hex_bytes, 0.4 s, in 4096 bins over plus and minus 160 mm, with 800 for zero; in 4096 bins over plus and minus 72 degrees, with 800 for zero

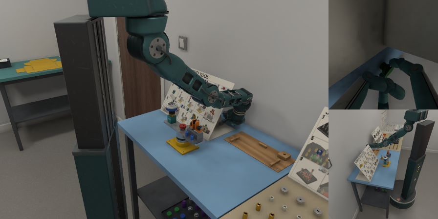R 355 665 1226, 0 61 79, 9 -79 61, 34, tips 0 30 106, 20 12 155, -19 11 154. Base. Camera 1529, -1 44 90, 100 2 0

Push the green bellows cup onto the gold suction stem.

7CF774635800800800DF2800800800800800800800800800800800800
